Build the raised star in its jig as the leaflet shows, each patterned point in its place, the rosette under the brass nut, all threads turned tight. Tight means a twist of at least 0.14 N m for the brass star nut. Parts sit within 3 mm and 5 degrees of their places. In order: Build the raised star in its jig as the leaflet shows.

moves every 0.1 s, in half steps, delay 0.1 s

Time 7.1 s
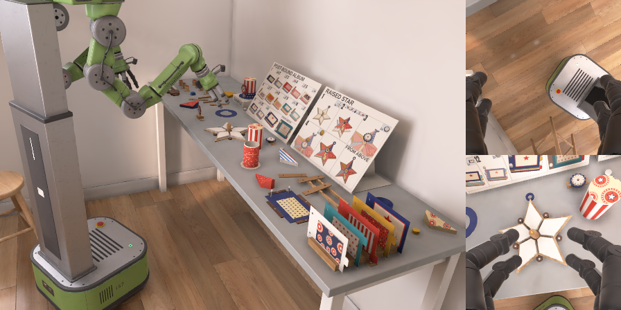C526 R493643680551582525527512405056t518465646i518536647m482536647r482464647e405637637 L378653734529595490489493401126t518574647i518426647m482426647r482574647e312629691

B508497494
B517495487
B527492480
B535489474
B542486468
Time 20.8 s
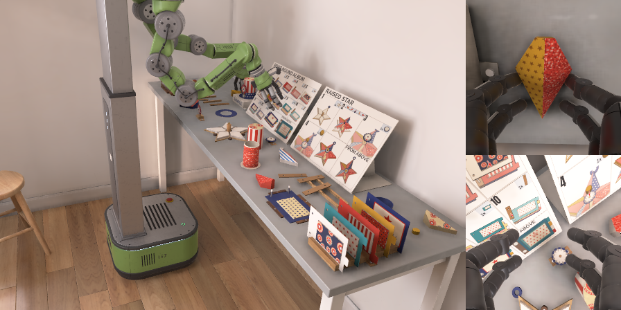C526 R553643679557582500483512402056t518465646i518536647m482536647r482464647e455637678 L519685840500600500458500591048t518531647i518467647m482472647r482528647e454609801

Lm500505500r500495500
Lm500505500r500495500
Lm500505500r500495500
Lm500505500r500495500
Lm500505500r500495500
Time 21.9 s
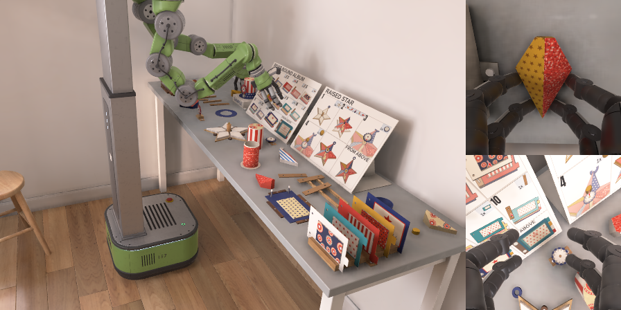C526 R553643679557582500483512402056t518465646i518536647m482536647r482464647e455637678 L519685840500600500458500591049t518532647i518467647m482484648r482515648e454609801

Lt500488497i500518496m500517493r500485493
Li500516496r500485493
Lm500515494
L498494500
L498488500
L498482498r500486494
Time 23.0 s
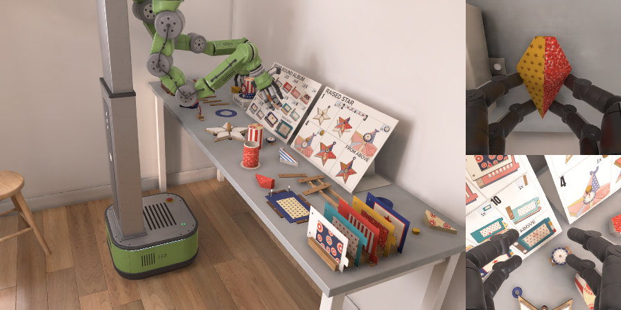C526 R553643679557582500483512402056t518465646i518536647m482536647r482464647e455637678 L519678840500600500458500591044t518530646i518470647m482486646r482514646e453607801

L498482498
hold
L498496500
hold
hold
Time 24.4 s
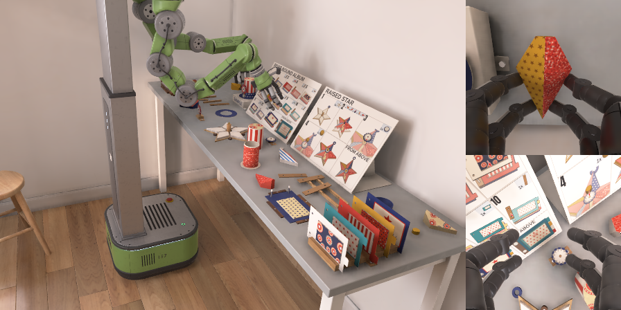C526 R553643679557582500483512402056t518465646i518536647m482536647r482464647e455637678 L519675840500600500458500591044t518530646i518470647m482486646r482514646e453606801

L503456512519482463500
L503430518523470452500i500515496m500514494r500487495
L489404519513458459500
L475392514500448470500
L450392498494446470500
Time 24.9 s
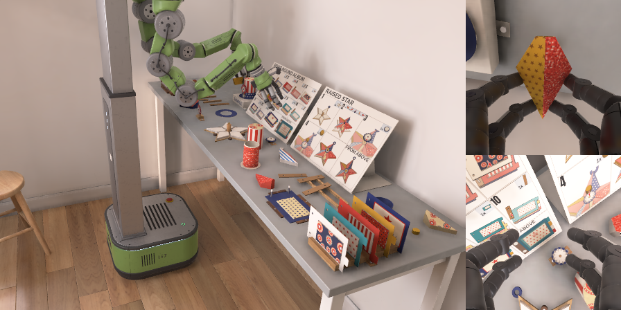C526 R553643679557582500483512402056t518465646i518536647m482536647r482464647e455637678 L520660844528595517441503580044t518530646i518470646m482486646r482514646e438616793

L426402481495448464500
L414424470497456464500
L417448466500466468500
L442476474500478478500
L469494486499488490500
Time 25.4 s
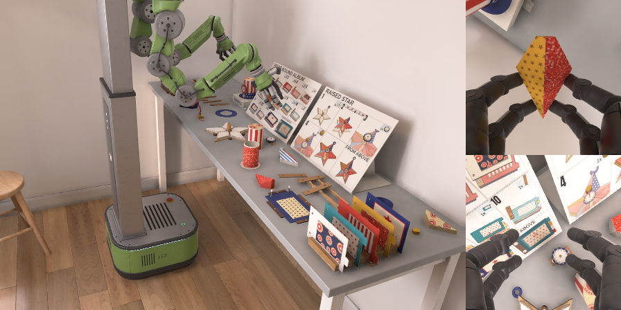C526 R553643679557582500483512402056t518465646i518536647m482536647r482464647e455637678 L501636839547582531417529548043t518530646i518470646m482486646r482514646e416624781

hold
L498502500500500500500
hold
hold
hold
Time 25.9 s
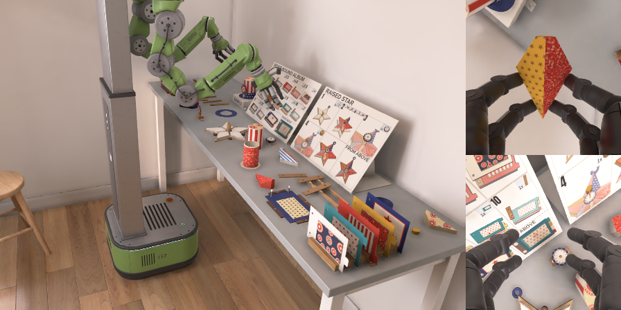C526 R554643679557582500483512402056t518465646i518536647m482536647r482464647e455637678 L499637838548581533417531545043t518530646i518470646m482486646r482514646e414625780

hold
B499498500
B498493500
B496485500
B493476501
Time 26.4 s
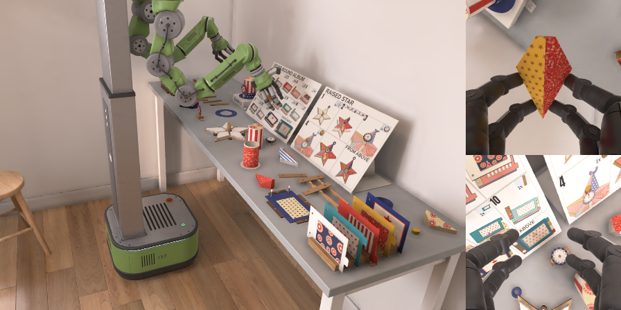C526 R553643678557582500483512402056t518465646i518536647m482536647r482464647e455637677 L499637837548581532417532545043t518530646i518470646m482486646r482514646e415625778

B490468501
B488461500
B487455500
B485449501
B484444501
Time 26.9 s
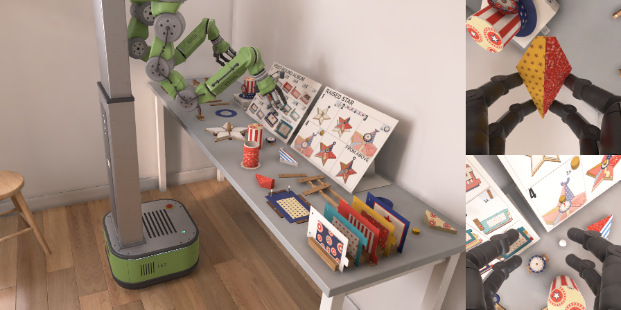C526 R556643660557582500483512402056t518465646i518536647m482536647r482464647e458637659 L501636819548581533417531545043t518530646i518470646m482486646r482514646e417625760

B483439501
B482436501
Lt500489497m500513495 B480434501
B480433501
B480433501
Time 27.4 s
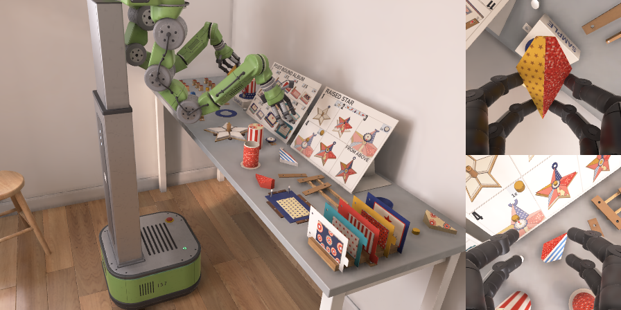C526 R561643627557582501484512402056t518465646i518536647m482536647r482464647e463637626 L506637786548581533416531545043t518530646i518470646m482486646r482514646e422625727

B481434501
B481437501
B482439501
B483443501
B485448501
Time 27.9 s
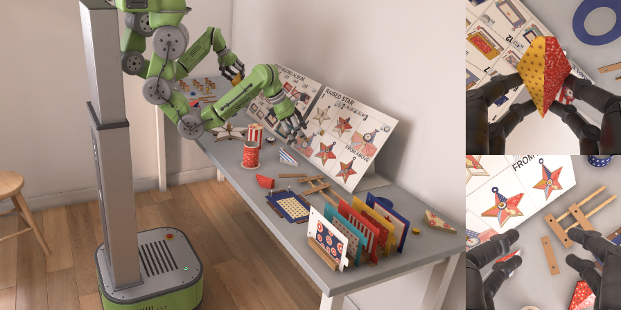C526 R567643592557582501484512402056t518465646i518536647m482536647r482464647e469637590 L511636750548581533416531545043t518529646i518470646m482486646r482514646e427625691

B487454501
B489460501
B490467501
B492475500
Lr500488496 B495483500
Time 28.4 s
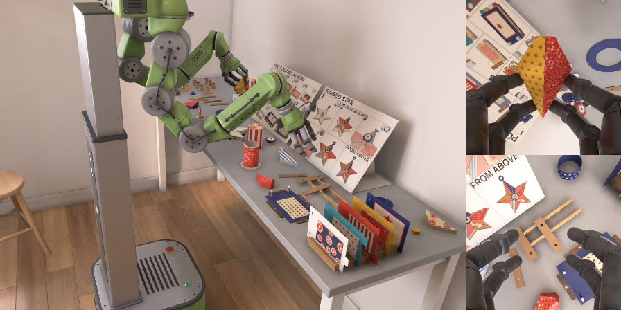C526 R571643568557582501484512402056t518465646i518536647m482536647r482464647e472637566 L514636726548581534416531544043t518529646i518470646m482486646r482514646e430625667

B498492500
hold
hold
hold
hold
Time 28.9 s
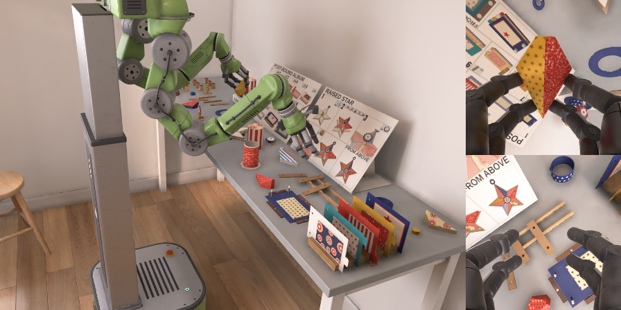C526 R571643564557582501484512402056t518465646i518536647m482536647r482464647e473637562 L515637722548581533416531544043t518529646i518470646m482486646r482514647e431625663

hold
L496498494498498502500
L494504496494496504500
L488520497486490509500
L478540493479482515500
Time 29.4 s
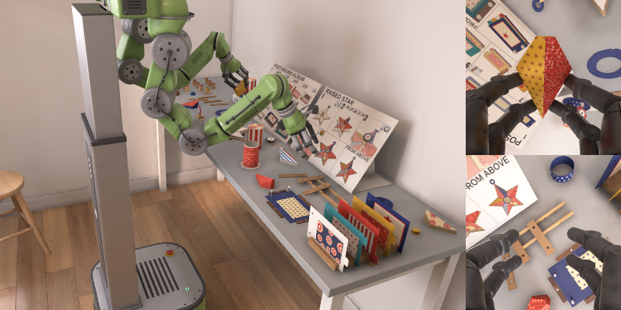C526 R571643563557582501484512402056t518465646i518536647m482536647r482464647e473637562 L514637721545583532414531542043t518529646i518470646m482486646r482514647e432624663

L469568488471472520500
L463590484467466522500
L459604482469464518500
L459608482475464514500
L467600484471468524500
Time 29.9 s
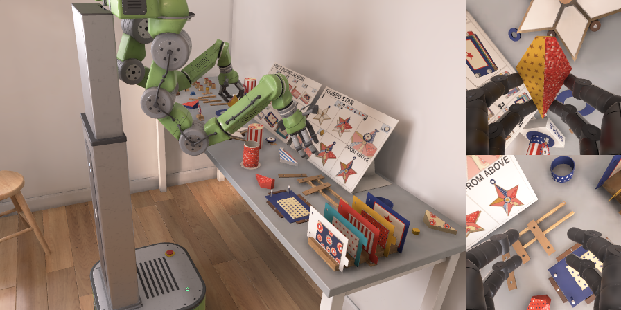C526 R571643564557582501484512402056t518465646i518536647m482536647r482464647e473637562 L506657718526595519404523512043t518529646i518470646m482486646r482514647e432626664

L475582489466474534500
L486552495472484530500
L492528498483492519500
L496508500492498508500
hold
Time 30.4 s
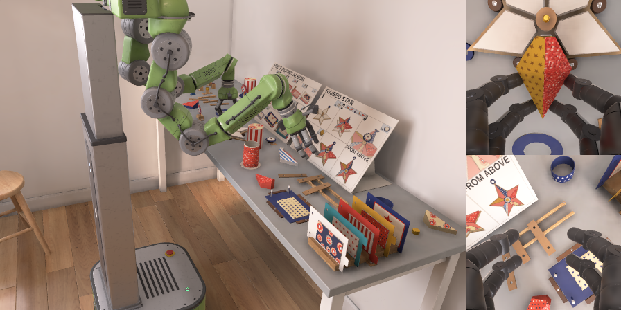C526 R571643564557582501484512402056t518465646i518536647m482536647r482464647e473637562 L500676715501600499401501489043t518529646i518470646m482486646r482514647e438625669

L498496498500500500500
L498498498
hold
Lm500512496
L500500500
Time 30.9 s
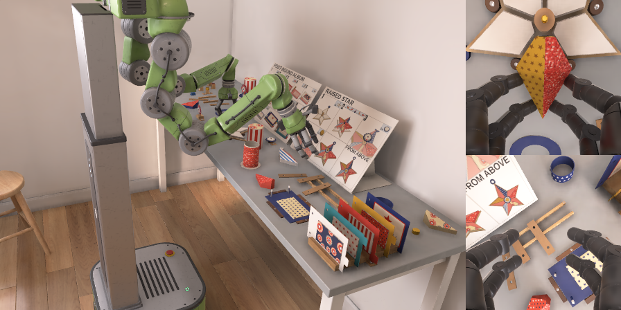C526 R571643564557582501484512402056t518465646i518536647m482536647r482464647e473637562 L500676715500600498401500489043t518529646i518470646m482486646r482514647e439625670

L500500500
hold
hold
L498504498
L498508496
L498514496
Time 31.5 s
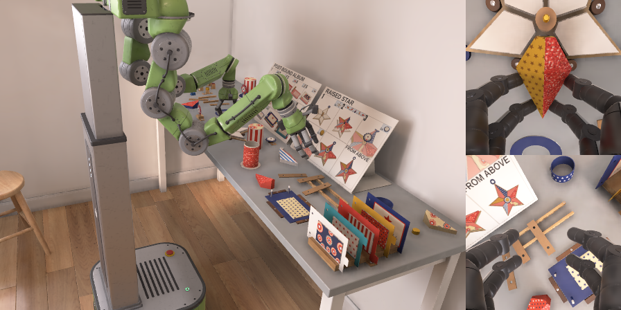C526 R571643564557582501484512402056t518465646i518536647m482536647r482464647e473637562 L500677715500600498401500489043t518529646i518470646m482486647r482514647e439625670

L498518496500500500500
L500516496
L500512498
L498510498
L498510498
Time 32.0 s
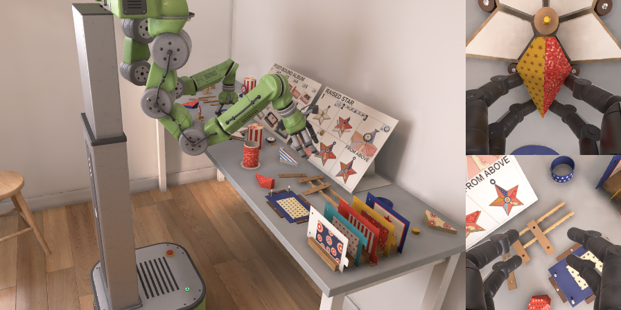C526 R571643564557582501484512402056t518465646i518536647m482536647r482464647e473637562 L500681714500600498401499489043t518529646i518470646m482486647r482514647e439627669

L498510498
L498508500
L498508500
L498508500
L498506498
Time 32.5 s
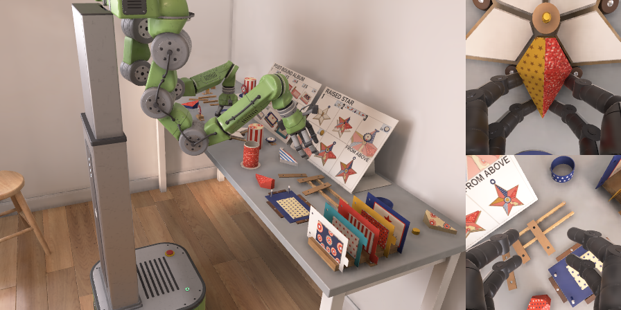C526 R571643564557582501484512402056t518465646i518536647m482536647r482464647e473637562 L500683714500600498401500489043t518530646i518470646m482486647r482514647e439628669

L498504498
hold
hold
Lt500491498i500512497m500509497r500491497
L498500500t500497499i500504499m500503499r500497499
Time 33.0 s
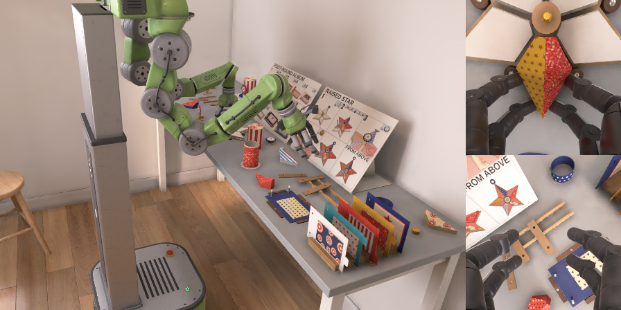C526 R571643564557582501484512402056t518465646i518536647m482536647r482464647e473637562 L500684714500600498401500489043t518530646i518470646m482486647r482514647e439628669

Lt500501500i500499500m500499500r500501500
L498498500t500501500i500499500m500499500r500501500
Lt500502500i500499500m500498500r500502500
L498496500t500502500i500498500m500498500r500502500
L498494498t500506500i500495500m500493500r500507500
L498492498t500509500i500491500m500484500r500516500
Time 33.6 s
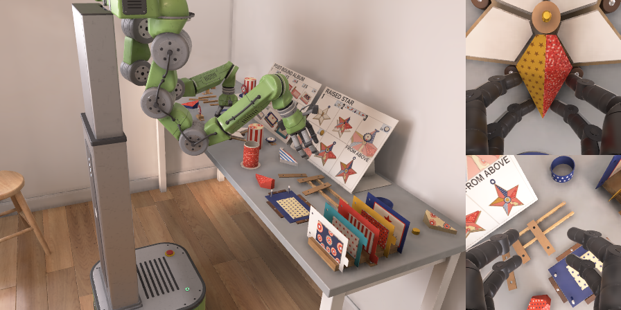C526 R571643564557582501484512402056t518465646i518536647m482536647r482464647e473637562 L500684714500600498401500489050t518533646i518467646m482483647r482517647e439628669

L498490498t500506500i500494500m500482500r500518500
L498486500t500501500i500498500
L498482500t500497500i500502500
L498478500t500496500i500503500
Re502502500 L498456504502496498500e500478500
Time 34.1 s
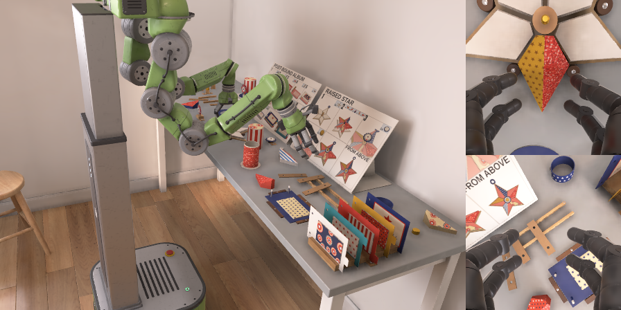C526 R571643564557582501484512402056t518465646i518536647m482536647r482464647e473637562 L500680714500600498401500489060t518538647i518462647m482464647r482535647e439627669

L495428512508492492500
L484406531517480479500
L471402552528468464500
L456418575539454452500
L445444591543444445500
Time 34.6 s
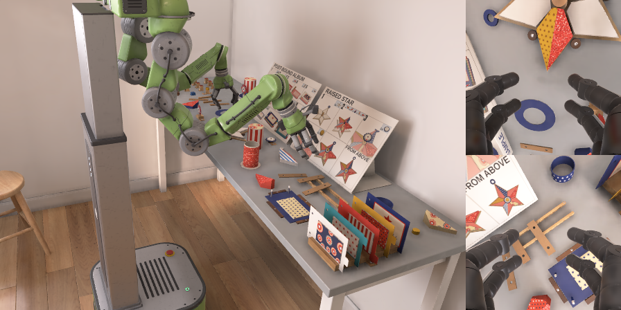C526 R571643564557582501484512402056t518465646i518536647m482536647r482464647e473637562 L496660723519597515406522473056t518536647i518464647m482464647r482536647e432625666

L436470602533440452500
L430488606518438463500
L424498607504438474500
L416502603497440480500
L408506600487440487500
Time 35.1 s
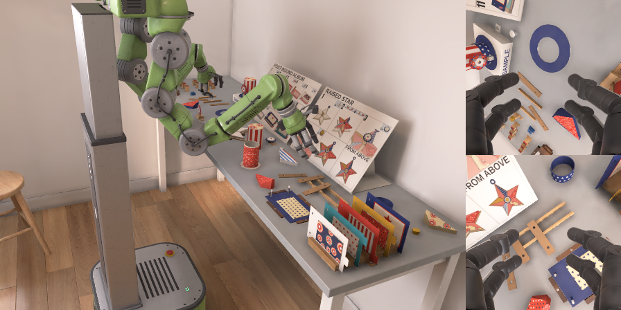C526 R571643564557582501484512402056t518465646i518536647m482536647r482464647e473637562 L476654753530582549449557435056t518536647i518464647m482464647r482536647e422634663

L399514596476438493500
L395534592456438503500
L395558586440440510500
L406572574437448514500
L423574555441458514500
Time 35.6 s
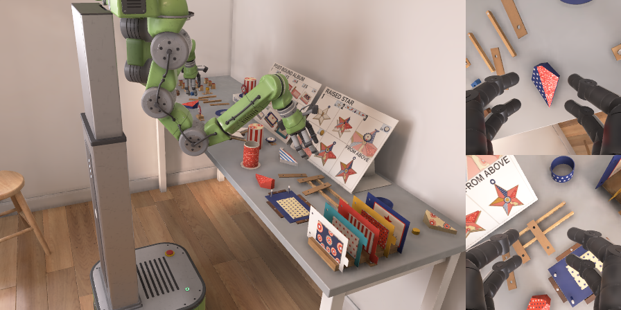C526 R571643564557582501484512402056t518465646i518536647m482536647r482464647e473637562 L452663774508596526489527404056t518536647i518464647m482464647r482536647e425628684

L450552529459474510500
L473526512478486507500
L490508501492496502500
L498500496
L500498496
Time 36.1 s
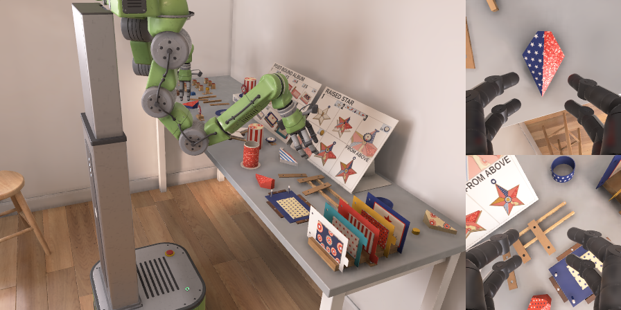C526 R571643564557582501484512402056t518465646i518536647m482536647r482464647e473637562 L442674780500600500505500400056t518536647i518464647m482464647r482536647e426617705

hold
hold
hold
hold
L500496496
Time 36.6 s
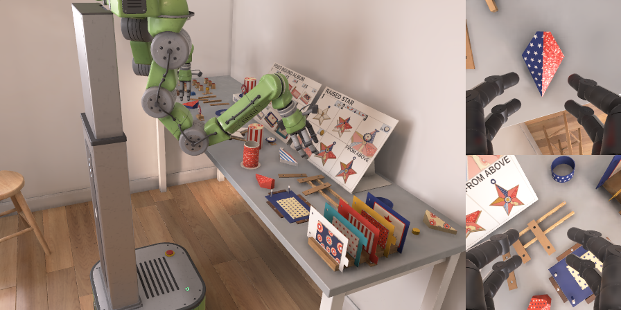C526 R571643564557582501484512402056t518465646i518536647m482536647r482464647e473637562 L443674780500600500505500400056t518536647i518464647m482464647r482536647e426617705

hold
hold
hold
L500502498
L500508500
L502518500
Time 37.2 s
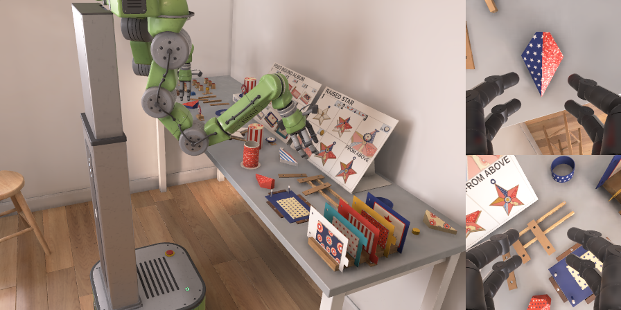C526 R571643564557582501484512402056t518465646i518536647m482536647r482464647e473637562 L443674780500600500505500400056t518536647i518464647m482464647r482536647e426618704

L502526500
L500530500
L500532500
L500528498
L500522498
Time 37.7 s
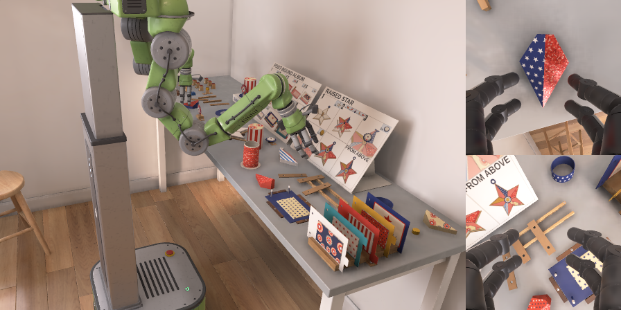C526 R571643564557582501484512402056t518465646i518536647m482536647r482464647e473637562 L443681780500600500505500400056t518536647i518464647m482464647r482536647e426619705

L498512498
L498504498
hold
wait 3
Lt500497500i500503500m500503500r500497500
Lt500495500i500505500m500505500r500495500
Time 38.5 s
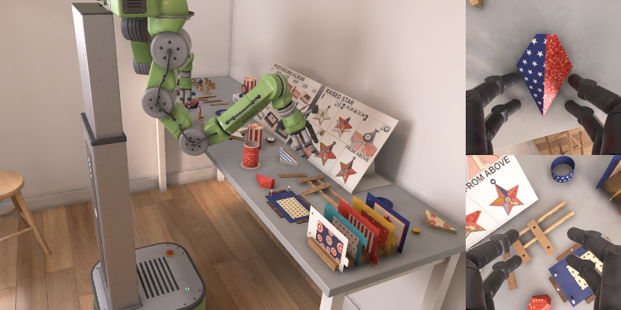C526 R571643564557582501484512402056t518465646i518536647m482536647r482464647e473637562 L443685780500600500505500400056t518536647i518464647m482464647r482536647e426620705

Lt500495500i500505500m500505500r500495500
Lt500495500i500505500m500506500r500494500
Lt500495500i500505500m500506500r500494500
Lt500499500i500501500m500506500r500494500
Lt500501500m500506500r500494500
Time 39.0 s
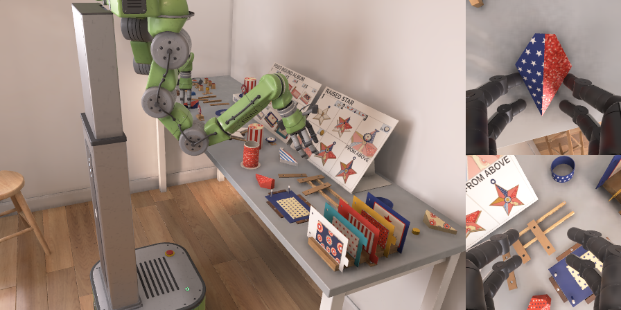C526 R571643564557582501484512402056t518465646i518536647m482536647r482464647e473637562 L443685780500600500505500400045t518530647i518469647m482473647r482527647e426620705

Lm500506500r500494500
Lm500506500r500494500
Lm500506500r500494500
Lm500506500r500494500
Lm500506500r500494500
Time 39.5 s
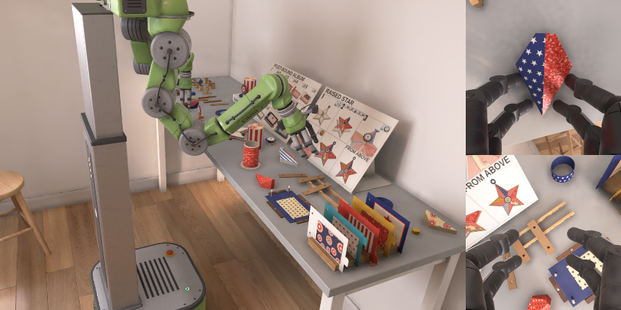C526 R571643564557582501484512402056t518465646i518536647m482536647r482464647e473637562 L443685780500600500505500400047t518531647i518469647m482480647r482519647e426620705

Lm500506500r500494500
Lm500506500r500494500
Lm500506500r500494500
Lt500497499i500504499m500505498r500495498
Lt500492498i500510498m500510495r500490495
Lt500489497i500516496m500516492r500484492
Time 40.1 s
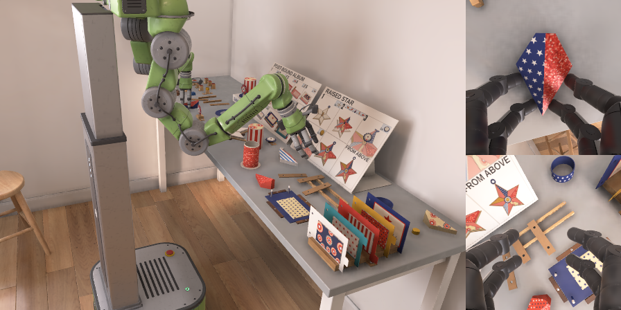C526 R571643564557582501484512402056t518465646i518536647m482536647r482464647e473637562 L443685780500600500505500400046t518531647i518469647m482486648r482514648e426620705

hold
L500496498
L500492496t500491498
L500484496
L500476498
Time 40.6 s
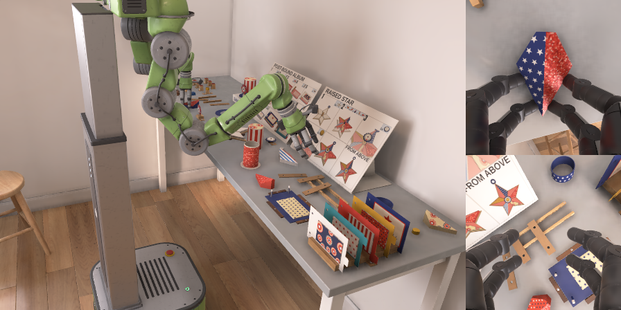C526 R571643564557582501484512402056t518465646i518536647m482536647r482464647e473637562 L443684780500600500505500400041t518529646i518471646m482487646r482512646e426620705

L498468498
L498466498
L498468498
L500472498
L500478498
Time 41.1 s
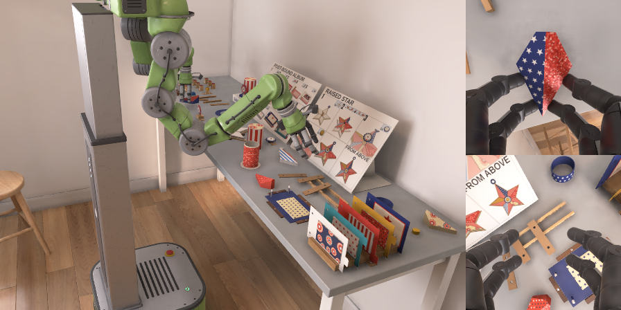C526 R571643564557582501484512402056t518465646i518536647m482536647r482464647e473637562 L443677780500600500505500400041t518528646i518471646m482487646r482512646e426619705

L500488498
Re502502500 L500494498e502488502
hold
hold
L498498498500500502500
